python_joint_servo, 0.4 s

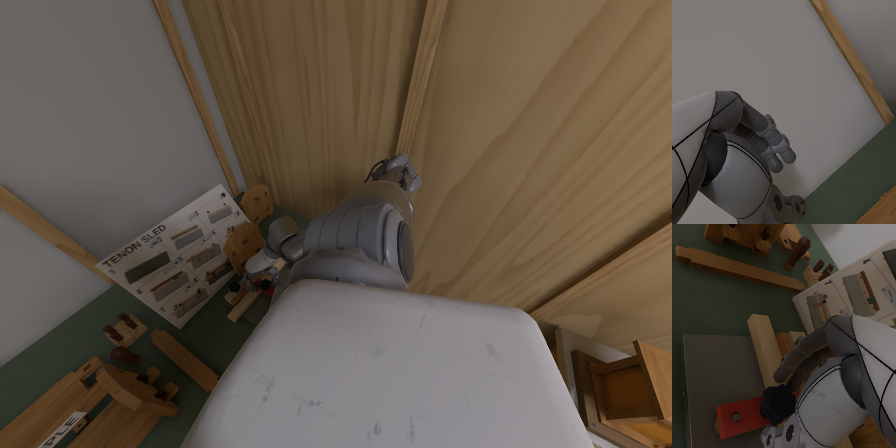R joints -26 71 -21 126 35 -30 16, 362 -424 901, -1 -2 -100, 88 47 -1, 44, tips 14 21 134, 25 80 135, 7 81 135, -11 44 71. L joints 44 48 -40 118 38 -55 35, 692 117 1203, 34 -23 -91, -75 52 -41, 32, tips 15 -27 134, 25 -75 135, 7 -74 135, -11 -75 131. Torso joints 890. Base. Head -81 46. Camera 66 -82 1590, 11 -69 -72, -99 -16 0
right.servo_j([-0.450, 1.231, -0.372, 2.191, 0.604, -0.530, 0.287])
right.gripper.move(0.044)
right.move_thumb(0.014, 0.021, 0.134)
right.move_index(0.025, 0.080, 0.135)
right.move_middle(0.007, 0.081, 0.135)
right.move_ring(-0.011, 0.044, 0.071)
left.servo_j([0.775, 0.838, -0.699, 2.051, 0.661, -0.961, 0.607])
left.gripper.move(0.032)
left.move_thumb(0.015, -0.027, 0.134)
left.move_index(0.025, -0.075, 0.135)
left.move_middle(0.007, -0.074, 0.135)
left.move_ring(-0.011, -0.075, 0.131)
torso.move(0.890)
base.move(0.000, 0.000, 0.000)
head.move(-1.415, 0.800)

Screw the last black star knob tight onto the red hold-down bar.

right.servo_j([-0.023, 1.546, -0.793, 2.129, 1.529, -0.336, -0.686])
right.move_thumb(0.014, 0.021, 0.133)
right.move_index(0.025, 0.081, 0.135)
left.servo_j([0.774, 0.839, -0.698, 2.056, 0.661, -0.963, 0.609])
head.move(-1.413, 0.800)
